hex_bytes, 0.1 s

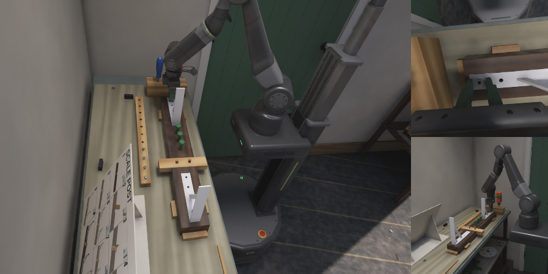R -24 792 1051, 0 100 0, 21 0 -98, 23. Base. Camera 871, 12 69 71, 99 -17 0

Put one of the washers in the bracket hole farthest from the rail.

800800800800800800B93800800800
